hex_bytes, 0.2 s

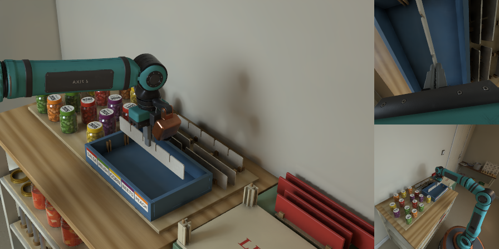R -87 815 1218, 0 100 0, 78 0 63, 2. Camera 946, 2 53 85, 100 -3 0

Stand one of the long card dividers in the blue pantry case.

7F96DE803800800800FF6
